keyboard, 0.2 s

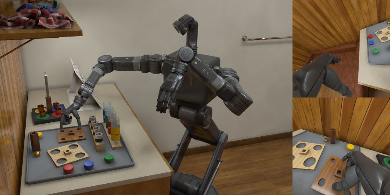R -398 792 1485, 14 89 -43, -95 0 -30, 55, tips 15 -1 125, 15 95 125, 6 44 75, -10 40 66, -22 39 59. L 96 530 1216, 0 100 0, 59 -1 81, 96, tips 15 12 123, 21 -106 124, 4 -106 125, -13 -107 122, -28 -104 102. Base. Camera 1665, 1 38 93, 100 -1 0

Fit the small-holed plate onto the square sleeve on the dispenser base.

R> a1 f13 x15 thumb 0 5 0 index 0 -9 0
